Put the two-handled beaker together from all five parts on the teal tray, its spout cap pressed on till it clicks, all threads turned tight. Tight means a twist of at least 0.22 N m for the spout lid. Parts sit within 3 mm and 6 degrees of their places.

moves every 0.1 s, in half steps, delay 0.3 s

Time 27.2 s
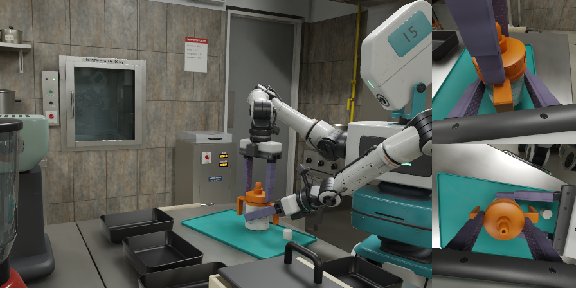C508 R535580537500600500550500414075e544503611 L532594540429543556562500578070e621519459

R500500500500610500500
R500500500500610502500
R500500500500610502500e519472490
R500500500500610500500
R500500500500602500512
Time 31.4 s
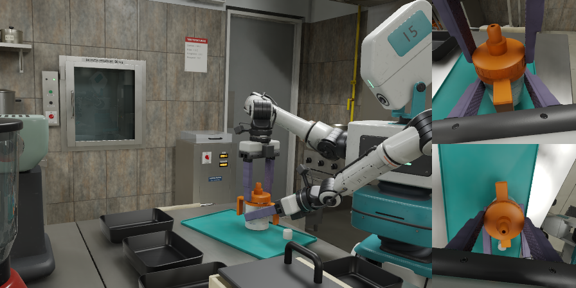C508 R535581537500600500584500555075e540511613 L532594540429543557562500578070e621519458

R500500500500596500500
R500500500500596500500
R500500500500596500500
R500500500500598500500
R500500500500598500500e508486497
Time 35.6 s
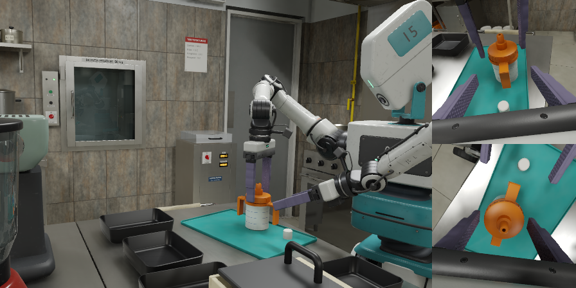C508 R536579538500600500447500415094e549495610 L554577522429543556562500578104e644503442

R569540420486522483473e482496449
R549566443491514487500e462522459
R527578468495504494500e463528463
R513572485e473522472
R503554494e479522488
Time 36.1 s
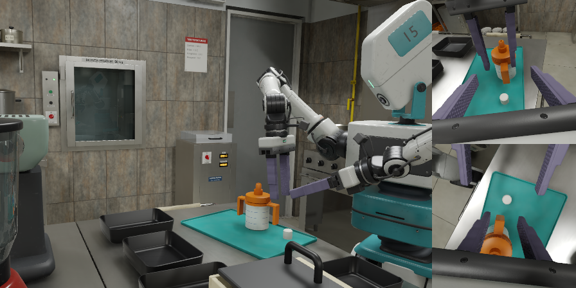C508 R552577521511599491435500424054e549490600 L563568516429543556562500578104e657498436

R500528500
R500510500
hold
hold
R498518500
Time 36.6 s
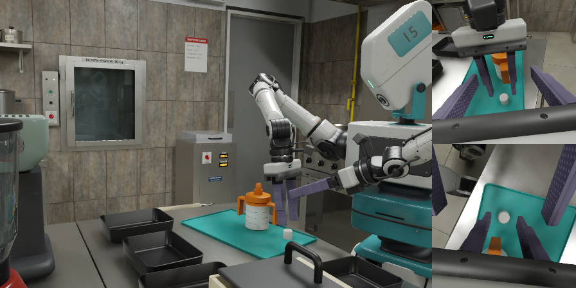C508 R555593517513599489433500426050e543496593 L562569516429543556562500578104e657499436

R500534500
R500538500
R500532500e484518495
R500518500
R500506500 L500500500
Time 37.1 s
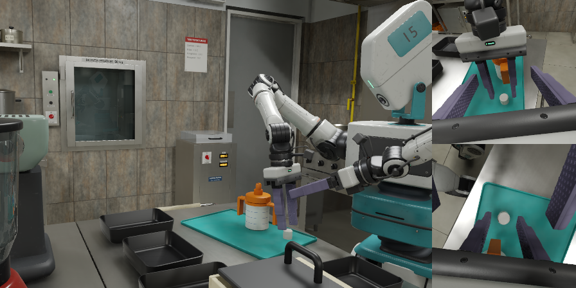C508 R555597517513599489433500426050e542496591 L562569516429543556562500578104e657499436

hold
R500500500500500500460
R500500500500500500460
R500500500500500500460
hold
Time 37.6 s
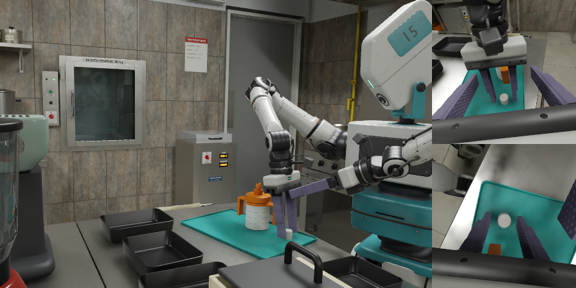C508 R556601517513599489433500426050e540499590 L563569516429543556562500578104e657498436

R500498500500500500468
hold
hold
hold
hold
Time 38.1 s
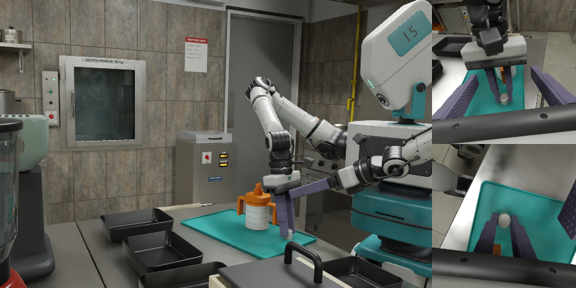C508 R556601517513599489433500426025e540499590 L563569516429543556562500578104e657498436

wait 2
R500470500
R500436500
R500408500
R498392502e523484534
R493384509e521488536
R483388518e521490536
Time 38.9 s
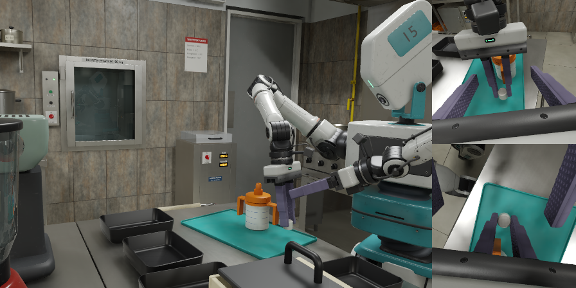C508 R555591517513599488433500426025e542497593 L563569516429543556562500578104e657498436

R463408539
R441434563
R430466574
R432494572
R449514555e491544539
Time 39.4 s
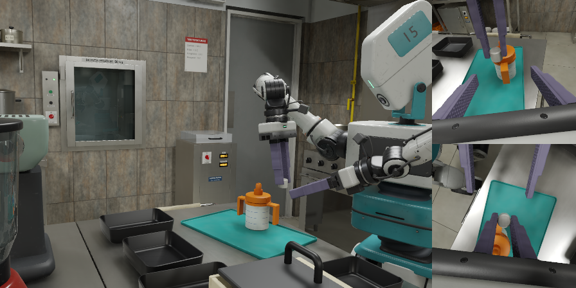C508 R549563523513598488433500425025e547494604 L563569516429543556562500578104e657499436

R467522533
R483518516
hold
hold
R500502500
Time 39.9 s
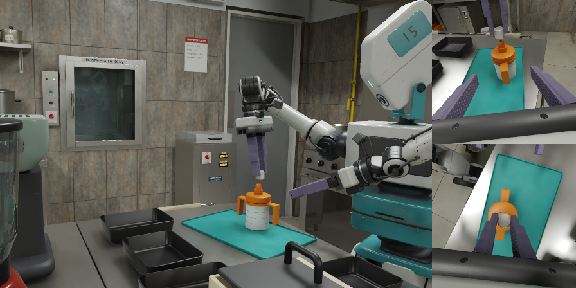C508 R536563537513598488433500425025e546505617 L562569516429543556562500578104e657499436

hold
hold
R500504502
R500510502
R498518500
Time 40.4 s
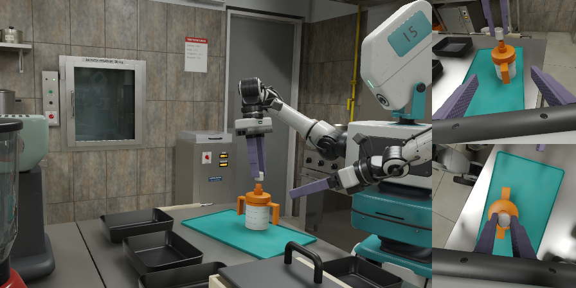C508 R536563537513599489433500425025e546505617 L563569516429543556562500578104e657499436

R498526500
R500530500
R502528500
R500522500
R500518500
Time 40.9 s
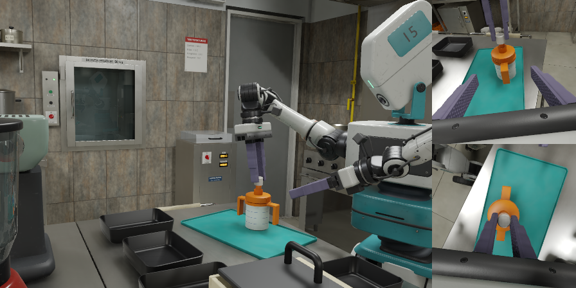C508 R535568538513599489433500425025e546507618 L563569516429543556562500578104e657499436

R500522500
R498526502
R500528502
hold
hold
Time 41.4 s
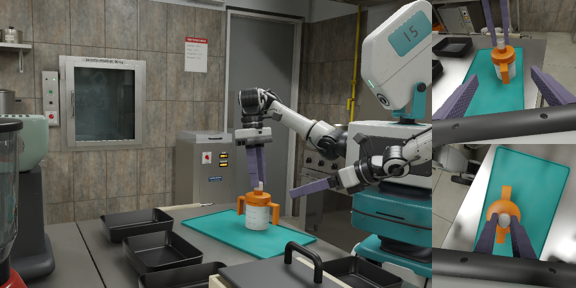C508 R536571537512599488433499425025e545508618 L563568516429543556562500578104e657498436

R500514502
R500502502502500498535
R500500502
hold
hold
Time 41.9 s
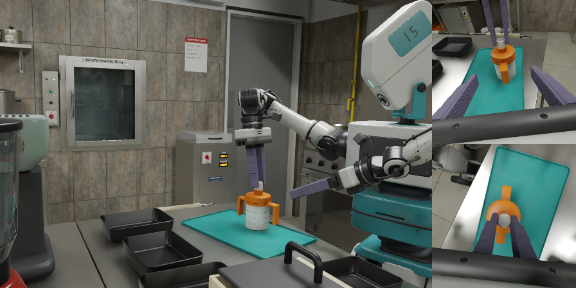C508 R535571537513598488433500425025e545508618 L563569516429543556562500578104e657499436

hold
hold
R500496500
R500478500
R500456498
R500438498e507480493
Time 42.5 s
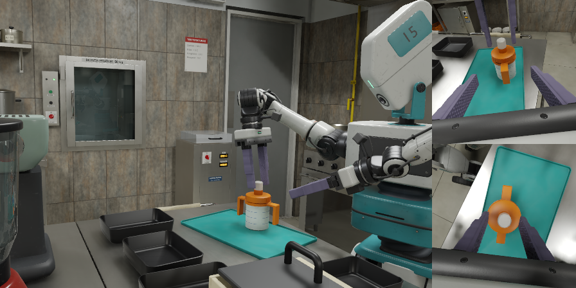C508 R536571538513598489433500425060e545508618 L563568516429543556562500578104e657499436

R500428500e509478493
R500434502
R500448500
R500470500500500500500
hold
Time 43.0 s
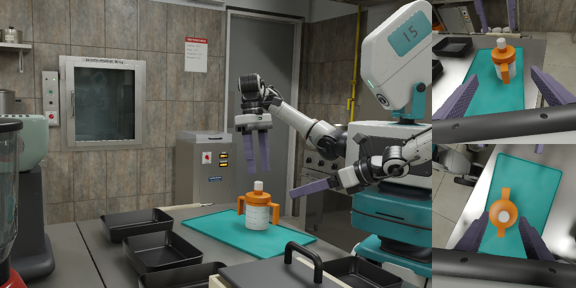C508 R535556538513598488433500425060e548502616 L562569516429543556562500578104e657499436

hold
hold
hold
hold
hold
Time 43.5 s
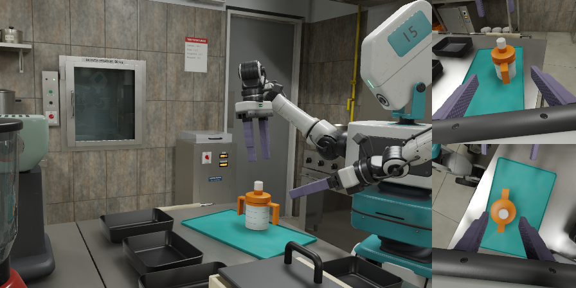C508 R535551538513598488433500425060e549501616 L563569516429543556562500578104e657499436

hold
hold
hold
hold
hold
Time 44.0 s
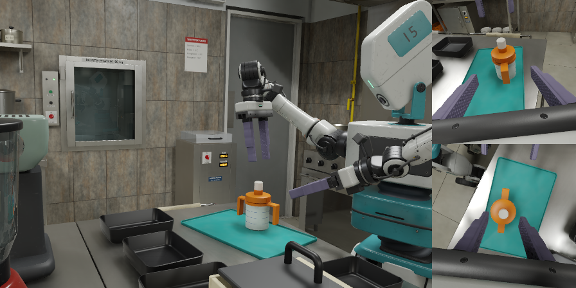C508 R535551538513598488433500425060e549501616 L563569516429543556562500578104e657499436

done
